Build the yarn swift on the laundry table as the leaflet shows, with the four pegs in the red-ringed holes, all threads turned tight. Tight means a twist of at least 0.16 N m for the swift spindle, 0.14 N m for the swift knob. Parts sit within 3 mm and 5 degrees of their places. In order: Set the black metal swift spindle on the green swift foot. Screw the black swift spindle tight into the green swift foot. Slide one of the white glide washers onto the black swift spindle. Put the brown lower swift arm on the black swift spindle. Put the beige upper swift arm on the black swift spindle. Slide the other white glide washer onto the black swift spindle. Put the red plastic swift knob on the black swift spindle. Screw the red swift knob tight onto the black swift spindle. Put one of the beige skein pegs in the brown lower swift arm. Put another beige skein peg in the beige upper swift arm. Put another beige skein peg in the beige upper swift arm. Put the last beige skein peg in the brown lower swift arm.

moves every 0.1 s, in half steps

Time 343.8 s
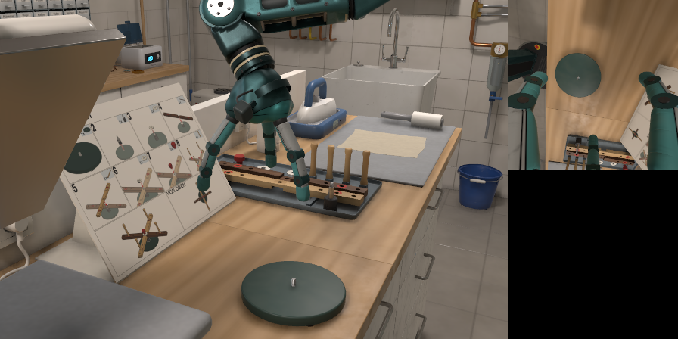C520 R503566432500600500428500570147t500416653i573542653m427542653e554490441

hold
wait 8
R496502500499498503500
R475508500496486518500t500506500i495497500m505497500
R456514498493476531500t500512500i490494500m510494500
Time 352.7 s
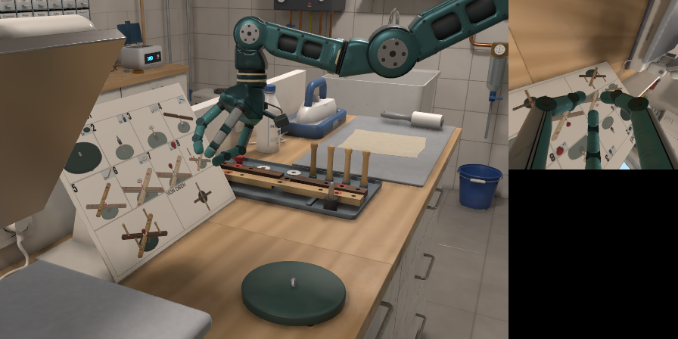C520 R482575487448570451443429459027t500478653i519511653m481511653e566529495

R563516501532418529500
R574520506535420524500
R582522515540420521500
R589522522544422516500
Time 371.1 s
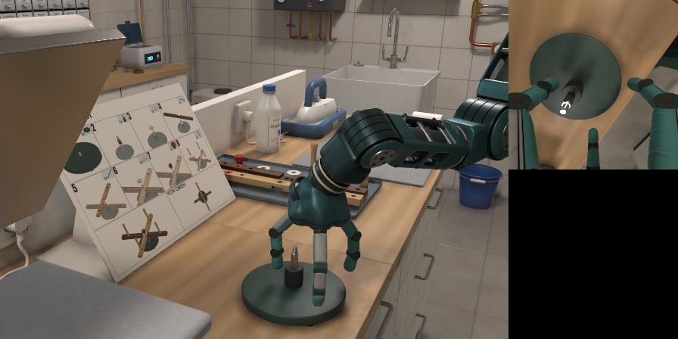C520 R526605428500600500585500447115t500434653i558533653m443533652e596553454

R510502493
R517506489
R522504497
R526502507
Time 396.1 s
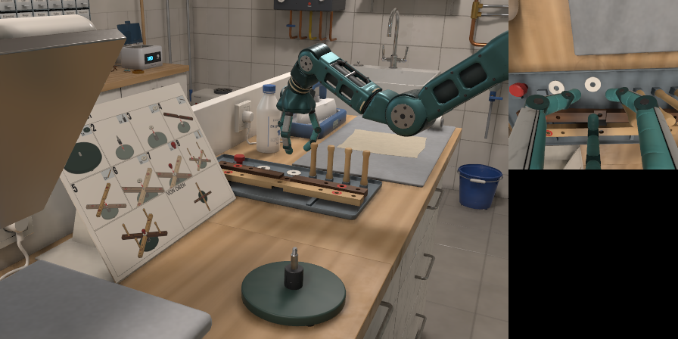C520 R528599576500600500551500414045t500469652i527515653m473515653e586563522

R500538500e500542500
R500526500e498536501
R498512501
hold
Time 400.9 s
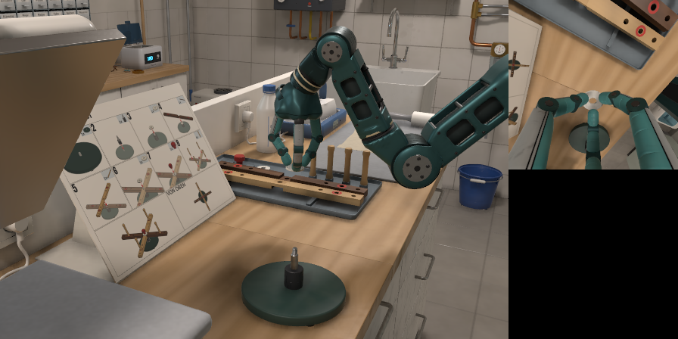C520 R522582496500600501587501451021t500482651i516510652m482510652e578578486

R489500375500476500500
R490502377498476501500i493496497
R490502377497476499500
R490500377499476498500
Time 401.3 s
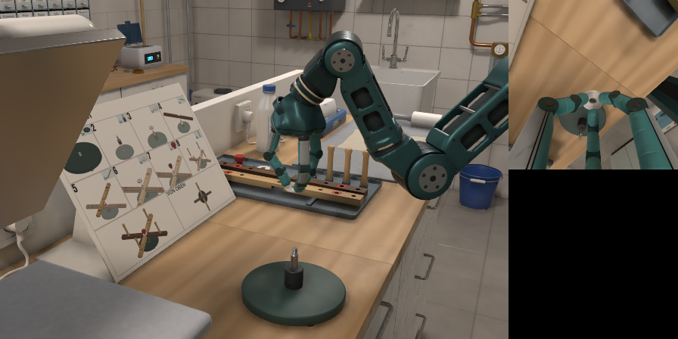C520 R520583469500600501595500468021t500482651i516510652m482510652e578577472

R488498378500478500500t500504498i492495496
R488498385498480501500
R491500396498480501500t500503499
R492500412498482501500
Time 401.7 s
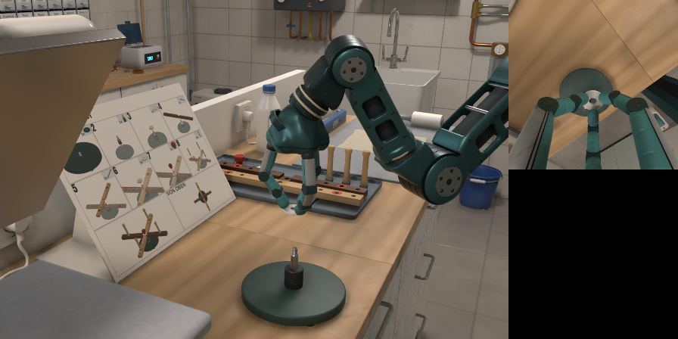C520 R518583445500600501599500483021t500482651i516509652m482510652e578574459

R494500427498486501500t500504498
R496500440498490501500t500503498i493496496
R497500456498492501500
R499500477
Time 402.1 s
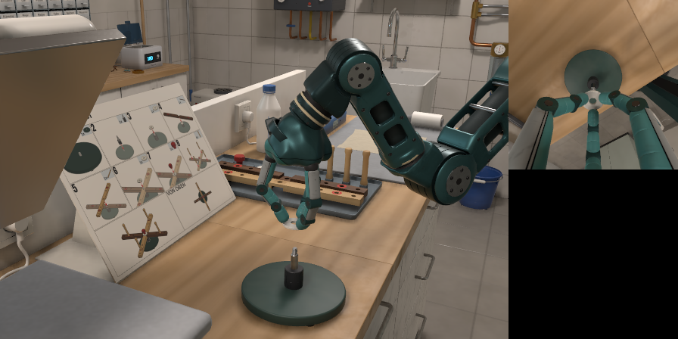C520 R518583433500600500600501490021t500482651i517510652m482510652e578571453

hold
hold
hold
hold
hold
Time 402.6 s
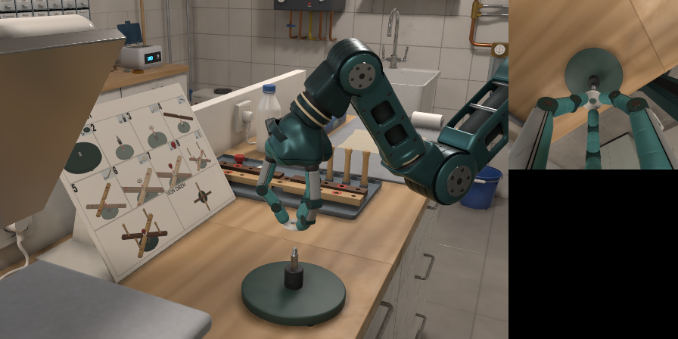C520 R518583433499600500599501490021t500482651i517510652m482510652e578571452

R500524500501500497500
R501546502501500494500
R502550503
R501540502
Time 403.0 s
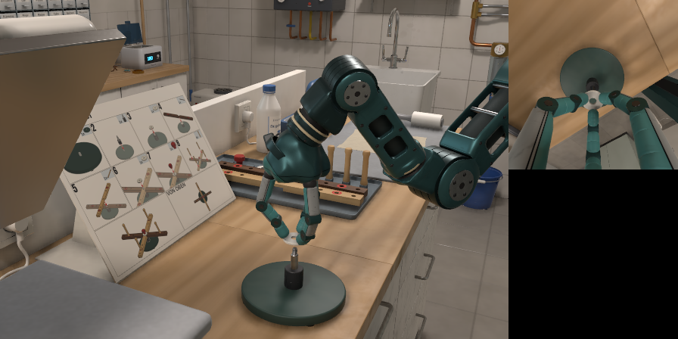C520 R518590433502600501599498490021t500482651i517510652m482510652e580574454

R500530500
R500522500
R500520500
R500520500
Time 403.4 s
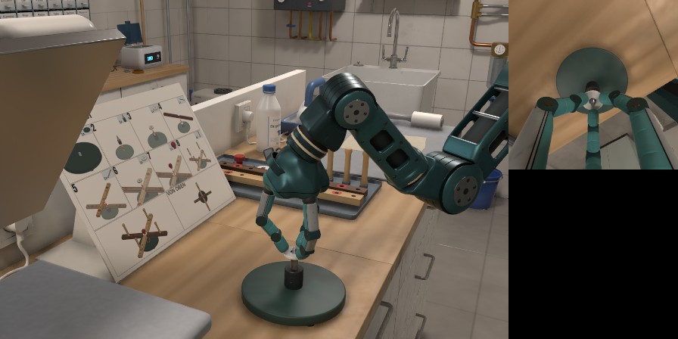C520 R518596433502600500599498490021t500482651i516510652m482510652e582577455

R500518500
R500518500
R500520500
R500518500
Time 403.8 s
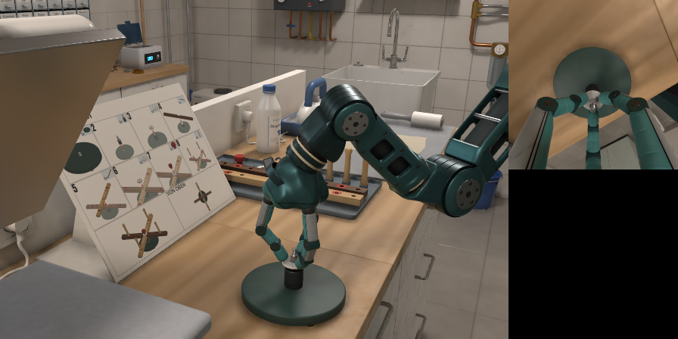C520 R518600433502600500599498490021t500482651i516509652m482510652e584578455

R500510500
hold
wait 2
Rt500497499i503501499m497501499
Rm497502500
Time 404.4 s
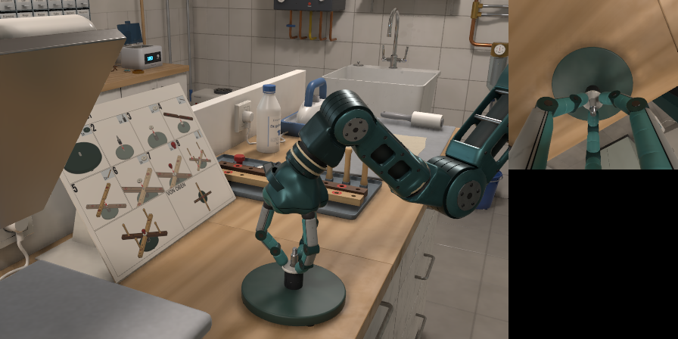C520 R518601433502600500599498490022t500482651i517510652m482510652e584579456

Rt500497499m497501499
Rt500494501i504502501m496502501
Rt500492502i505503502m495503501
Rt500493502i505503501m495503501
